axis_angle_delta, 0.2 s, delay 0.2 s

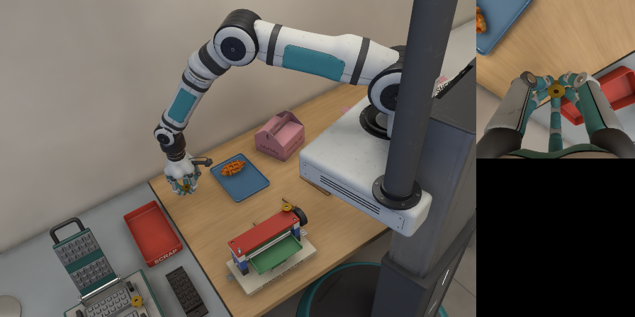R 602 291 862, 1 0 -100, 26 97 1, 23, tips 0 -18 147, 19 -5 147, 12 17 147, -12 16 147, -19 -5 147. Base. Camera -273 709 1846, 58 -44 -69, -69 -71 -13

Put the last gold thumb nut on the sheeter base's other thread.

position: -5.6 1.0 3.9; rotation: -0.01 0.02 1.00 30.2; gripper: 0.8; thumb: 0.0 1.1 -0.5; index: -1.6 0.4 -0.8; middle: -1.1 -1.4 -0.9; ring: 1.0 -1.3 -0.9; little: 1.5 0.6 -0.9
base: 0.0 0.0 0.0
